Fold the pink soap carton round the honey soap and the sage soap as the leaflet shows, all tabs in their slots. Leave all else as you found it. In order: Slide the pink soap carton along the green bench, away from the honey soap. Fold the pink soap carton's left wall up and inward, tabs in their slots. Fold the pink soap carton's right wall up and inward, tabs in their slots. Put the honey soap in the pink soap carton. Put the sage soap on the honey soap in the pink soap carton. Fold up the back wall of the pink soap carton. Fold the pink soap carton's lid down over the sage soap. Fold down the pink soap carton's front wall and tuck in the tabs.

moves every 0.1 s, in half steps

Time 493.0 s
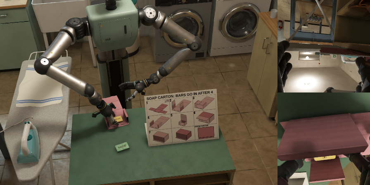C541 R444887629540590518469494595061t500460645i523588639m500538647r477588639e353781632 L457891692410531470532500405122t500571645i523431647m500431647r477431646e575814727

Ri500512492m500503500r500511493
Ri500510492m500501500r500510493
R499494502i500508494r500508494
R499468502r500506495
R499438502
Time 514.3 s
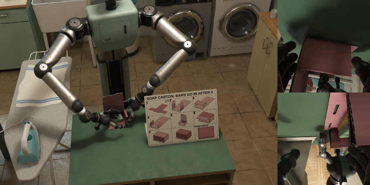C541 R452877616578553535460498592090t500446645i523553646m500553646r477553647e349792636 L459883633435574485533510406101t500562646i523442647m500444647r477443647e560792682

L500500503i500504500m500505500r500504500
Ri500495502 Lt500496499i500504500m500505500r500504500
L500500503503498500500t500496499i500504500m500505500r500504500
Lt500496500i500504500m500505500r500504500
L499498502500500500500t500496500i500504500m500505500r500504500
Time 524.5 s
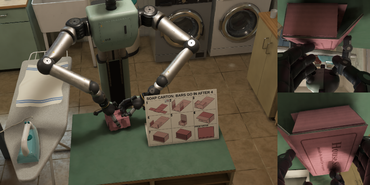C541 R446881626533592520469491594105t500437646i523560648m500561647r477562647e358779629 L458869626417553481523500403030t500525645i523475647m500477647r477477647e565793688

Li500500501
Li500501500
hold
R499504507502500501500 L503494500
R498502509 L507482495500498500500
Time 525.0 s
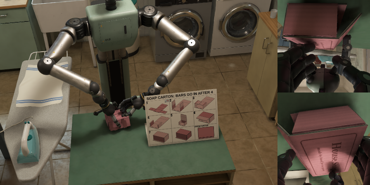C541 R446881627533592521469490594105t500437646i523561648m500560648r477561647e359779629 L459869626418553481523500403030t500525645i523476647m500477647r477477647e565793688

R497502510500500500500t500505500i500499499r500499500 L507478495
R497500510 L504486498i500501500
R497500510i500499500m500498500
R498500509500500500500i500498500r500497501
R497498507t500506501m500496499
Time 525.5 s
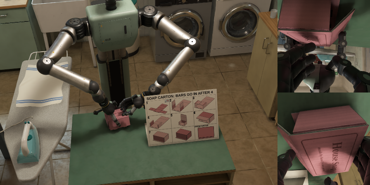C541 R446881628533592520469491595105t500438645i523560647m500560647r477561647e358779630 L460866625418553480524500403030t500525645i523477647m500477647r477477647e566791689

R497498507500500500500m500497500r500496500
Rt500507501i500498500m500497500
Rt500509501i500497500m500496500r500496500
Rt500510502i500496501m500495501
Rt500511502m500495501r500495501
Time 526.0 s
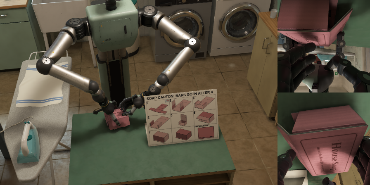C541 R445881629533592519469491595103t500439645i523559647m500559647r477560647e357779630 L460866625418553480524500403030t500525645i523477647m500477647r477477647e566791689

Rt500512502i500495501m500494501r500494501
hold
R500498503t500513501i500494501m500493501r500493501
hold
Rt500514501i500493501m500492501r500492501
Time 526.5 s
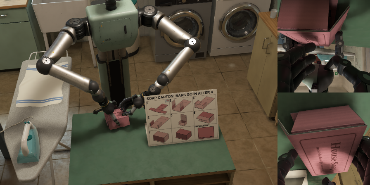C541 R445881629533592520469491595098t500442646i523557647m500558647r477559647e357779630 L460866625418553480524500403030t500525645i523477647m500477647r477477647e566791689

Rt500514501m500491501r500491501
R499498502500498500500t500514501i500492501m500490501r500491501
R496498502t500515500i500491500r500491500
Rt500516500m500490500r500491500
Rt500517500i500492500m500490500r500490501
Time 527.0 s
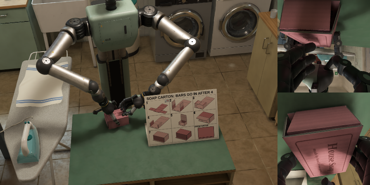C541 R445881629533592520468491594089t500446646i523553648m500553648r477554647e357779630 L460866625418553480524500403030t500525645i523477647m500477647r477477647e566791689

Rt500517499i500491500m500490500r500490500
Rt500517499i500490500m500489500r500489500
Rt500517499i500489500m500488500r500488500
Rt500518498i500488500m500487500r500487500
Rt500520497i500488499m500486499r500486499
Rt500521497i500488499 L499500502
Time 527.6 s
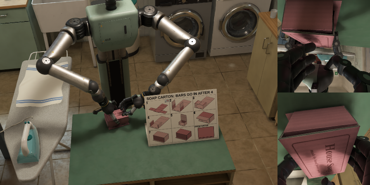C541 R445881629533592520468491594081t500451646i523549647m500550647r477550647e357779630 L460866625418553480524500403030t500525645i523477647m500477647r477477647e566791689

R502500501504500501500 L496506499
R502502501509500505500 L493510497497500500500
R502504501512500504500
R502506501510500503500 L499502502
hold
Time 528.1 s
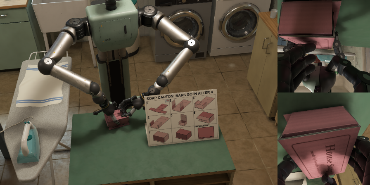C541 R445881628531592525468485594080t500451645i523548647m500549647r477550647e360779629 L459868624418553480523499403030t500525645i523477647m500477647r477477647e565793688

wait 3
L499500502
L499502502
hold
L502502501
Li500500499
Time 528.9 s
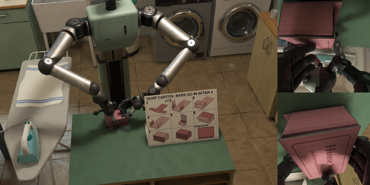C541 R445881628531592526468485594080t500451645i523548647m500549647r477550646e360779629 L458868624417553480523499403030t500525645i523477647m500477647r477477647e565793688

L502504501
hold
L502502501i500501500
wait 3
R500498500500500500500
hold
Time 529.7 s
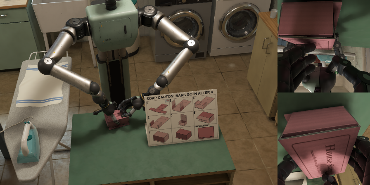C541 R445881628531592525468486594080t500451645i523548647m500549647r477550646e359779629 L458868624417553480523500403030t500525645i523477646m500477647r477477647e565793688

R502500501
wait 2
R500498503500500500500
hold
Li500501501
hold
Rt500515500i500492500m500491500r500491500
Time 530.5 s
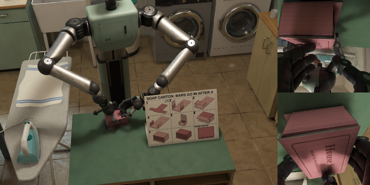C541 R445881628531592524468486594080t500451645i523548647m500549647r477550646e359779629 L458868624417553480523500403030t500525645i523477647m500477647r477477647e565793688

R500502503504500501500t500504500i500498500m500497500r500497500 L500500503
R499504504506500502500t500499500i500501500m500501500r500501500
R499504504506500502500 L500502500500500500500i500501500
Ri500501500m500501500r500501500
Rt500499500i500502500m500501500r500501500 Li500501499
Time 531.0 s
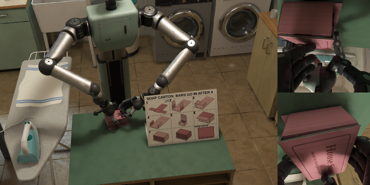C541 R445882629530591527468483593084t500448645i523549647m500550647r477552646e360780629 L458869624417553480523500403030t500525645i523477647m500477647r477477647e565793688

R499498502t500498500i500503500m500503500r500503500 L500500503
Rt500498500
Ri500501500
Rm500499500r500499500
Rm500499500 L500500503
L500502503
R500496503
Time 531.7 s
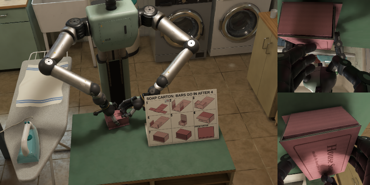C541 R445882629530591527468482593089t500446645i523552647m500552647r477553646e360780629 L459869624417553480524500403030t500525645i523478646m500477647r477477647e565793688

Li500499500
hold
R499498502
hold
Rt500501500 Li500499500
hold
Li500498501
L499506502
L500510503
L500512503
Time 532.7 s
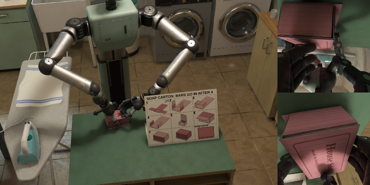C541 R445881629530591527468483593089t500446645i523552647m500552647r477553646e360780629 L459869624417552480523500403030t500525645i523478646m500477647r477477647e565794688

hold
L500512503
Rt500501500
Li500498502
Rt500502500 Li500497502
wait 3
Rt500498501i500502500m500502500r500501500 L522480520
R500496500t500494501i500506500m500505500r500505500 L544450538
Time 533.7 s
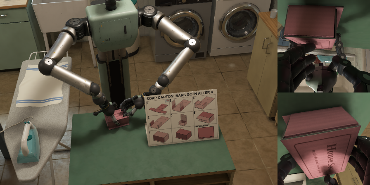C541 R445882628530591528468482593090t500446645i523553647m500553647r477554646e360780629 L462867626418553480524500403030t500525645i523476647m500477647r477477647e566793690

R500494503t500490501i500509500m500509500r500508500 L553432556i500499500
Rt500489500i500511500m500511500r500510500 L556436571t500501500i500500499m500498500r500499500
R499496504t500492500i500508500r500508500 L555442578t500505500i500497499m500495500r500495500
R499490502 L550450572t500508500i500493500m500492500r500492500
R490464500 L532470544t500510500i500490500m500490500r500489500
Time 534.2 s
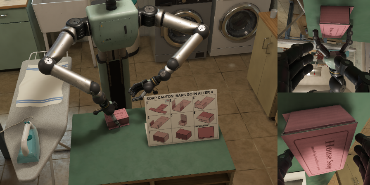C541 R445879629530591527468482593113t500434645i523565647m500565647r477565647e360779629 L476852644418553479524499403041t500530645i523471647m500472647r477471647e581782710

R477438497 L510490516t500511500i500489500m500489500r500489500
R461432494
R448438494
R441442496
R438446496
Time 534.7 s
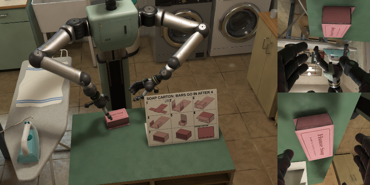C541 R433862627531591527468483593114t500433645i523565647m500565647r477565647e348770634 L476851645418553480523500403059t500539645i523462647m500463647r477463647e582782712

R436448497 L499498502
R440452495e459472528 L499498502
R461468497 Le498496493
hold
hold
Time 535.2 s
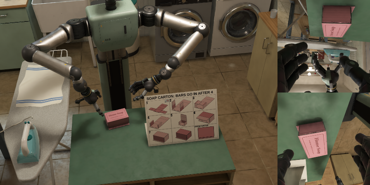C541 R423854626531591527468483593114t500433645i523565647m500565647r477565647e338765640 L476851645418553480523499403059t500539645i523462647m500462647r477462647e582781712

hold
hold
hold
R497498503 L499498504
hold
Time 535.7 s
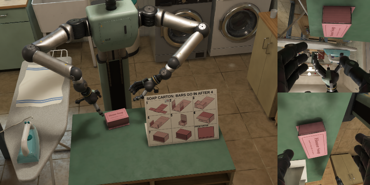C541 R423854626530591528468482593114t500433645i523565647m500565647r477565647e338765640 L476851645418553480523500403059t500539645i523462647m500462647r477462647e582781712

R499498502
L500500503
hold
hold
hold
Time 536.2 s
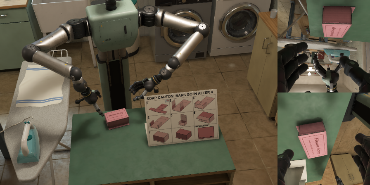C541 R423854626530591528468482593114t500433645i523565647m500565647r477565647e338765640 L476851645418553480523500403059t500539645i523462647m500462647r477462647e583781712

hold
hold
hold
hold
hold
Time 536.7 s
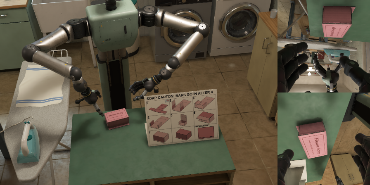C541 R423854626530591528468482593114t500433645i523565647m500565647r477565647e338765640 L476851645418553480523500403059t500539645i523462647m500462647r477462647e583781712

done
